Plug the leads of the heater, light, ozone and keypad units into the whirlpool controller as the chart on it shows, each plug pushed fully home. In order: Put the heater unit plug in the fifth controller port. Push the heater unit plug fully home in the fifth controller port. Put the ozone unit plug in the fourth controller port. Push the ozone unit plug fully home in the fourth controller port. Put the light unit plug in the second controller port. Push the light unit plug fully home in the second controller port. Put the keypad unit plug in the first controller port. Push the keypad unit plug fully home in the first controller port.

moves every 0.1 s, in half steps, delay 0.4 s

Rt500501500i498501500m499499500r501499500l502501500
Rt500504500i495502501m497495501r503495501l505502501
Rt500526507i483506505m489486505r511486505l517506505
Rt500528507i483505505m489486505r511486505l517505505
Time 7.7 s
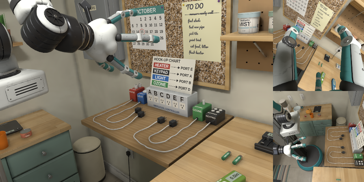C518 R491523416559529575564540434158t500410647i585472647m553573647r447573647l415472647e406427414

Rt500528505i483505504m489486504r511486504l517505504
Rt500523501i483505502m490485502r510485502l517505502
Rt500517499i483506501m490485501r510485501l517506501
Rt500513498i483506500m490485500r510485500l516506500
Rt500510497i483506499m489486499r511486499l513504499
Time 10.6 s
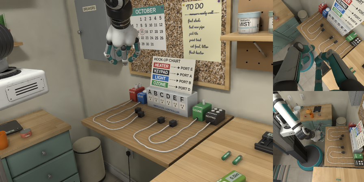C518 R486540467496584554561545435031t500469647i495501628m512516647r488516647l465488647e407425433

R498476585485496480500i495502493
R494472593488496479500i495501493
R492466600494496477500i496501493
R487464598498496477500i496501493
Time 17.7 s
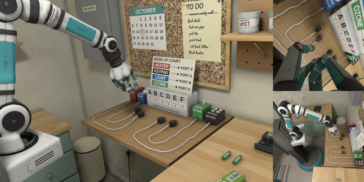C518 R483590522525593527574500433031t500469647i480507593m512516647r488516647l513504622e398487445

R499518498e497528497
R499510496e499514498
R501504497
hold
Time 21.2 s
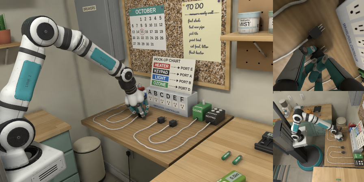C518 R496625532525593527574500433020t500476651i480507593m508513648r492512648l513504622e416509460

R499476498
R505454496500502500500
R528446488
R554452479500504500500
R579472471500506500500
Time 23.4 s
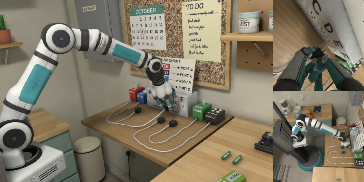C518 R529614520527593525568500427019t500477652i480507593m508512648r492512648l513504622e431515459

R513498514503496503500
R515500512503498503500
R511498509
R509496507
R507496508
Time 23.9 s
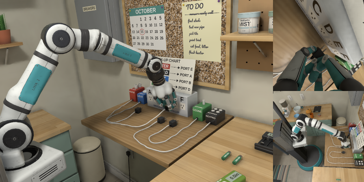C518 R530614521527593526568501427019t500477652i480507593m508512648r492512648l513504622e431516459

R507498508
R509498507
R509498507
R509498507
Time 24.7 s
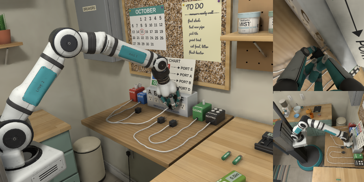C518 R535615525525593527569503428019t500477652i480507593m507513648r491512648l513504622e436520462

hold
Rt500494500m503503500r498503500
Rt500493500
Rt500493500m504502500r498503500
Rt500493500m504502500r498502500
Rt500493500m504503500r500501500
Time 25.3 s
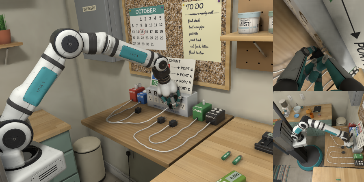C518 R535615526525593527569503428019t500477652i480507593m506513648r491512648l513504622e436521462

Rt500493500m505503501r501499500
Rt500495498m505503502r501499500
R499498498t500497497m505502502
Rt500495498m504500502
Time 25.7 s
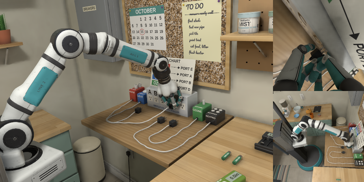C518 R536615526525593528569503428029t500468652i480507593m508515647r489515648l513504622e436521462

Rt500494499m503499501
Rt500495500m502498501
Rt500497500
R497498499m501498501
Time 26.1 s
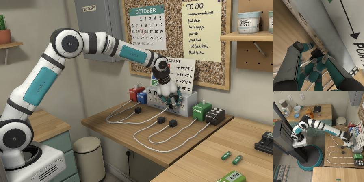C518 R535615526525593528569503428034t500462650i480507593m510516647r489515648l513504622e436521462

R488492489496500495500
R480486479492500488500m501500500
R481484471488502483500t500505499m501502499
R489486468485502480500t500509498m502504500r499501499
R498488469485502482500t500510498m502503500r498503500
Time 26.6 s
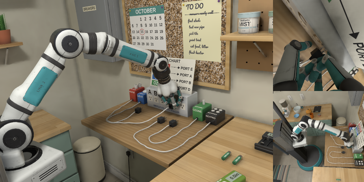C518 R536614526525593528569503428037t500456649i480507593m510515649r489514648l513504622e436521462

R503490473488502485500t500507499m501501499r498503500
R503492484494502489500t500505499r499501499
R500496494
Rm500500499
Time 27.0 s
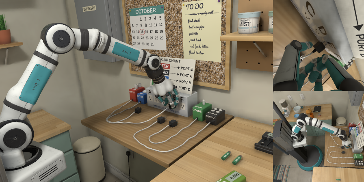C518 R533612520538591518567486428034t500463648i480507593m512516648r489515648l513504622e428514460

hold
hold
hold
R503502503
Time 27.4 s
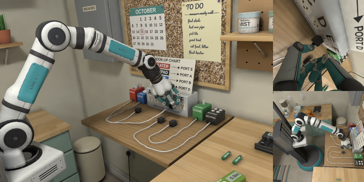C518 R534610517544589514566479427032t500469647i480507593m512517647r488516647l513504622e427513459

R509506507
R509506507
R506502506t500501499
R507500508t500502499
R510502511
R512500511t500501500
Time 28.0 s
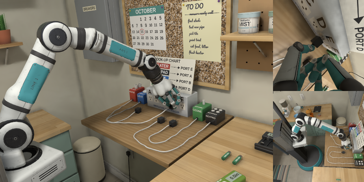C518 R535612518543589514566479427031t500469646i480507593m512517646r488516647l513504622e428515460

R514498510t500499502
R515500512t500499502
R517500513501502497500
R517500511
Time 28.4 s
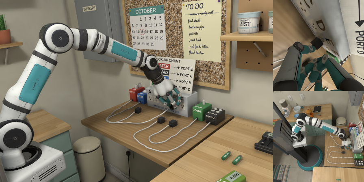C518 R535612519543589514566480428029t500473644i480507593m512517646r488516647l513504622e429515461

hold
hold
hold
Rt500499501
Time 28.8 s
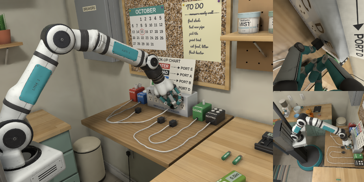C518 R536612520542590514567480428028t500474645i480507593m512517646r488516647l513504622e431517462

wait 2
R502496495
R492490482t500498501
R476478466
R461468454503504501500
R459478436506506506500
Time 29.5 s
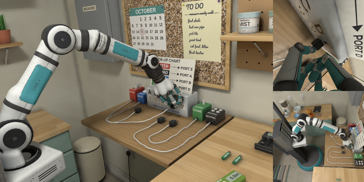C518 R536612521542590514567480429028t500475644i480507593m512517646r488516647l513504622e431517462

R462500420511508513500
R468516414514508516500
R471520417514508516500
R476518432511508513500
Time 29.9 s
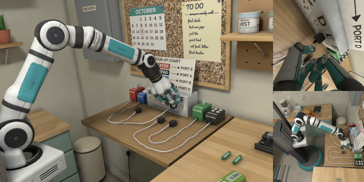C518 R532608515543589514566480427029t500473645i480507593m512517646r488516647l513504622e425511457

R483512451508506510500
R489504474
hold
R499498498
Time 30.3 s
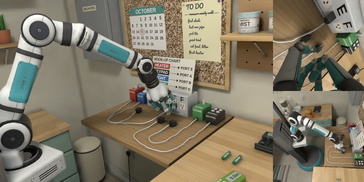C518 R524610497535591521562494422029t500473645i480507593m512517646r488516647l513504622e419507448

hold
R499498498501500502500
hold
hold
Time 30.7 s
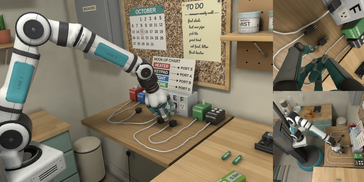C518 R521612491531592523560500420029t500473645i480507593m512517646r488516647l513504622e418506445

R509510507
R523520517
R533530527
R533534529
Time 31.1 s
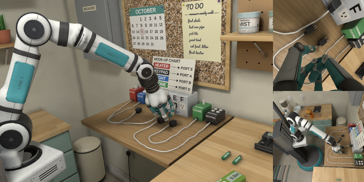C518 R522612491531592524560500420029t500473645i480507593m512517646r488516647l513504622e418506445

R524534521
R512528511
R505524502
R503520501
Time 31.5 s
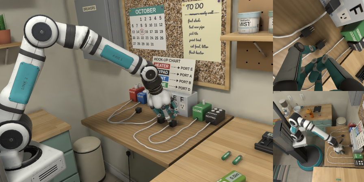C518 R526616495530592523560500420029t500473645i480507593m512517646r488516647l513504622e424509448

R502512499
hold
hold
hold
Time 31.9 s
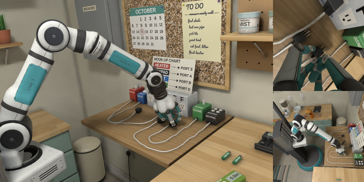C518 R530623498530592523560500420029t500473645i480507593m512517646r488516647l513504622e430513451

hold
Rt500504502m498497500r503497500
hold
Rt500504502m498497500
Rt500504501m498497500r502497500
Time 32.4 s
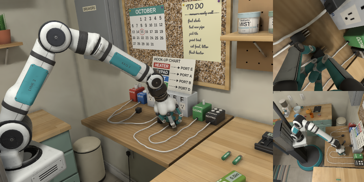C518 R530625498531592523560500420029t500473645i480507593m512517646r488516647l513504622e431513451

Rt500504501m498497500r502496500
Rt500504501m498497500
Rt500504501m498496500r501496500
Rt500504501r501495499
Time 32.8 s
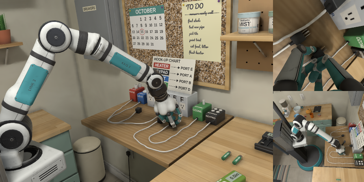C518 R530625498531592523560500420023t500476648i480507593m510514647r490514647l513504622e431513451

Rt500507499r502494498
Rt500513495m497494498r503492497
hold
hold
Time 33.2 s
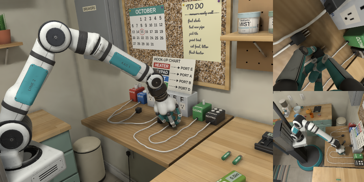C518 R530625498531592524560500420021t500477651i480507593m510514648r491513649l513504622e431513451

R497476499t500514494m498496497r502497498
R498450501m498495497
R497426503m498493496r502496497
R492422513t500514494m498491496r502492496
R483438544500496500500m499490496r501490496
R472464573500492500500m500489496r500489496
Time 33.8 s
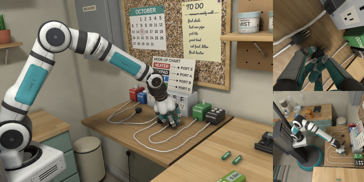C518 R530622498531592524561500420020t500479651i480507593m509514649r491514649l513504622e429512451

R468486590500490500500
R466498592500490500500
R470510585500490500500
R477520569500492500500
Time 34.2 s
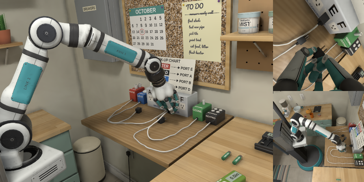C518 R528608505530592524562500422021t500479651i480507593m509514649r491514649l513504622e424509452

R491532541
R502534518
R503522503
R499506498502500499500
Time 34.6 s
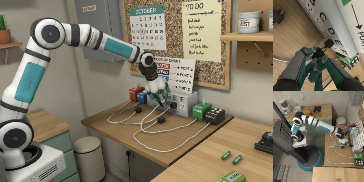C518 R522608523529592525567500426020t500479651i480507593m510514649r491514649l513504622e424511457

hold
R499498498
hold
hold
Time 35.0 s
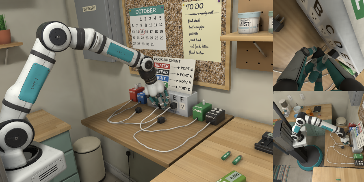C518 R522614529528592526568500427020t500479651i480507593m510514649r491514649l513504622e427514461

hold
R506496504501500502500
R515496512501502502500
R517498511501502502500
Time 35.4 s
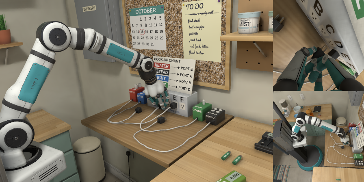C518 R522615529528592526568500427020t500479651i480507593m510514649r491514649l513504622e427514461

R511496509
R509496507
R509498507
R509498507
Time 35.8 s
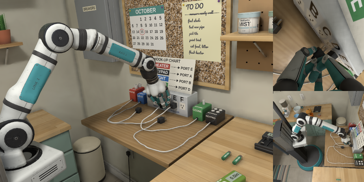C518 R524614531527593526568501426020t500479651i480507593m510514649r491514649l513504622e428515462

R509498507
R509496507
R509496507
R506498506
